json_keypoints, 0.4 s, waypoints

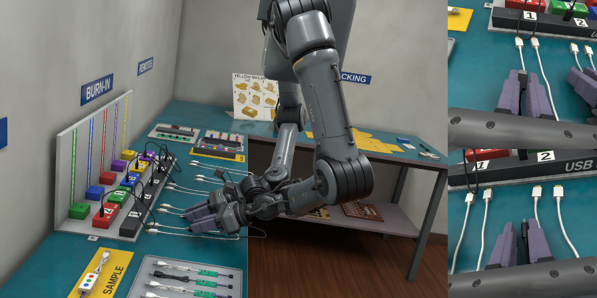R 230 -13 10, 86 12 -50, 13 -99 0, 21. L 198 104 36, 86 -12 -50, -14 -99 0, 15. Base. Camera 148 1174 605, 1 -95 -30, -99 -5 14
{"right": {"points": [127.3, -26.9, 69.9, 227.7, 7.2, 10.1, 233.2, -33.2, 10.1]}, "left": {"points": [95.0, 118.3, 95.7, 195.5, 86.8, 35.6, 200.3, 121.2, 35.7]}, "base": [0.0, 0.0, 0.000]}

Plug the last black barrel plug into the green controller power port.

{"right": {"points": [127.0, -26.6, 68.7, 228.9, -2.8, 9.1, 231.6, -22.6, 9.1]}, "left": {"points": [94.9, 118.2, 95.7, 196.4, 94.0, 35.7, 199.2, 113.8, 35.7]}, "base": [0.1, 0.0, 0.000]}
